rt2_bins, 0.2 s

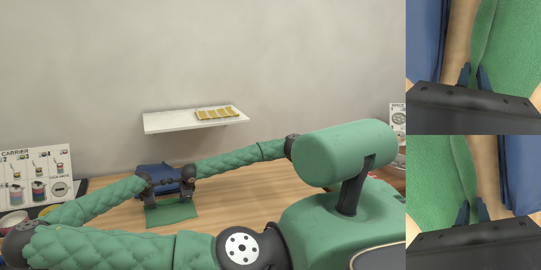R 722 340 29, 32 20 -93, 94 7 34, 18. L 710 484 27, 34 -15 -93, -94 -8 -33, 18. Base. Camera -326 397 850, 90 -15 -41, -17 -98 -2

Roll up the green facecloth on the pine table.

0 126 128 129 129 105 130 220 127 128 129 131 105 126 220 128 128 128
